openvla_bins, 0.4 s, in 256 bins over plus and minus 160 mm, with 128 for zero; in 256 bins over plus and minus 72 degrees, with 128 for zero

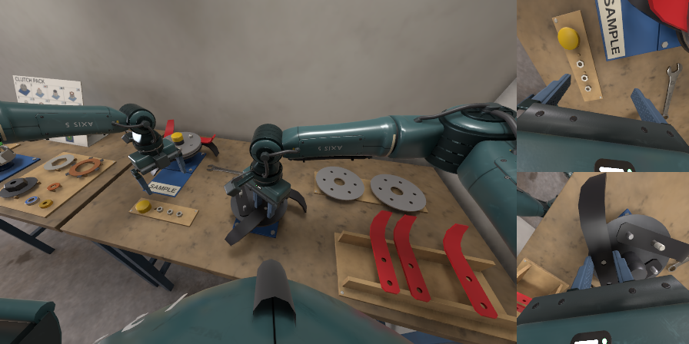R 17 98 487, 0 73 69, -72 -48 50, 36. L -294 24 576, -1 73 69, 62 -53 57, 110. Base. Camera 527, 0 -73 -69

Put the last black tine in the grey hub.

128 133 133 128 128 128 0 128 128 128 128 128 128 255 128 128 128
